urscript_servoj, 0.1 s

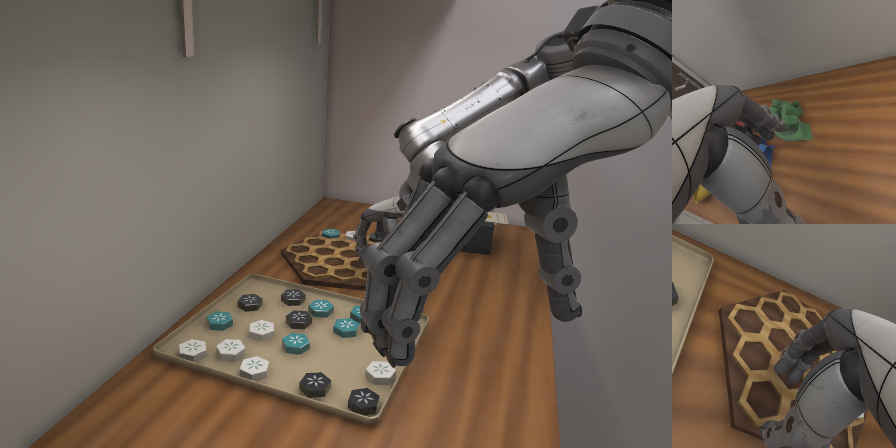R joints -33 93 6 105 -134 58 -89, 377 -666 60, 0 -1 -100, 45 -89 1, 48, tips 13 19 134, 25 83 136, 7 83 135, -10 44 71. L joints 87 41 -64 119 61 -98 92, 613 5 351, 0 0 -100, -100 0 0, 104, tips 9 10 133, 25 -112 135, 6 -113 135, -11 -113 131. Torso joints 778. Base. Camera 793 254 514, -31 -88 -36, -95 32 4
servoj([-0.5728, 1.6193, 0.1065, 1.8309, -2.3404, 1.0040, -1.5582]) # right
rq_move(136) # right
set_thumb([0.013, 0.019, 0.134]) # right
set_index([0.025, 0.083, 0.136]) # right
set_middle([0.007, 0.083, 0.135]) # right
set_ring([-0.010, 0.044, 0.071]) # right
servoj([1.5256, 0.7099, -1.1210, 2.0738, 1.0651, -1.7168, 1.5998]) # left
rq_move(0) # left
set_thumb([0.009, 0.010, 0.133]) # left
set_index([0.025, -0.112, 0.135]) # left
set_middle([0.006, -0.113, 0.135]) # left
set_ring([-0.011, -0.113, 0.131]) # left
set_torso([0.778])
set_base([0.000, 0.000, 0.0000])

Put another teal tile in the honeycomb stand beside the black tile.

servoj([-0.3920, 1.5821, -0.0105, 1.8979, -2.3684, 1.0585, -1.6242]) # right
rq_move(135) # right
set_thumb([0.014, 0.019, 0.134]) # right
set_index([0.025, 0.084, 0.136]) # right
servoj([1.5234, 0.7097, -1.1225, 2.0741, 1.0629, -1.7152, 1.6001]) # left
set_torso([0.779])
set_base([0.000, 0.000, 0.0003])
